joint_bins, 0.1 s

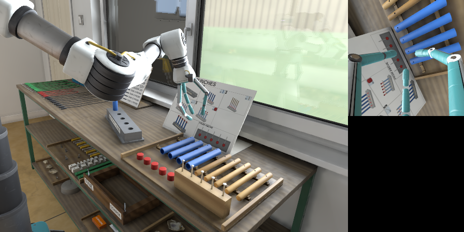R joints 49 40 -53 96 42 -91 -88, 677 -302 179, 31 -13 -94, -59 75 -30, 46, tips 0 -30 199, 26 14 199, -25 15 199. Torso joints 473. Base. Camera 27 -999 509, 58 74 -34, 80 -60 4

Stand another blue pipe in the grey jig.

130 126 132 118 134 126 131 68 128 128 128 128 128 128 128 128 128 128 128 128 128
